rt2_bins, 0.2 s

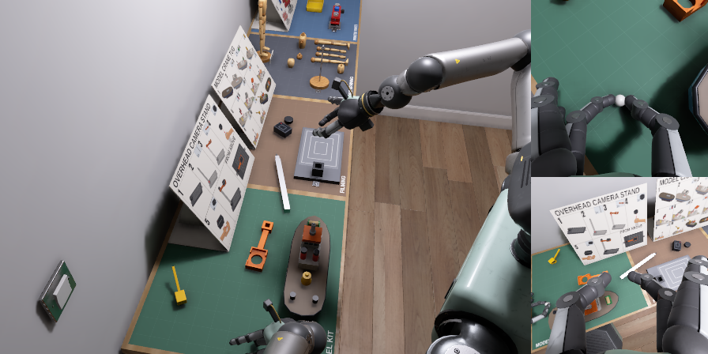R 590 -230 388, 70 11 -70, 17 -99 1, 24, tips 0 -21 145, 23 98 133, 0 20 146, -23 102 129. L 479 174 19, 59 -14 -79, -32 -95 -7, 12, tips 0 16 145, 23 -89 140, 0 -13 146, -23 -89 140. Base. Camera 157 649 1188, 40 -57 -72, -82 -58 1

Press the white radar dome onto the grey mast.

0 128 128 128 128 128 128 206 128 128 128 128 128 128 128 128 128 128 128 128 128 128 140 128 128 128 255 128 128 128 128 133 131 128 128 128 128 132 131 128 128 128
